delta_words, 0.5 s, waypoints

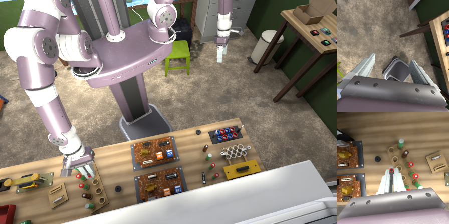R -329 718 137, 13 91 -39, -95 0 -32, 11. L 310 680 790, 13 95 -27, -45 -18 -88, 94. Base. Camera 852, -1 86 51, 100 1 0

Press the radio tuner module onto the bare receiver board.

R right 99 away 29 ccw 34 close 11 L right 0 tipaway 0 B500500500
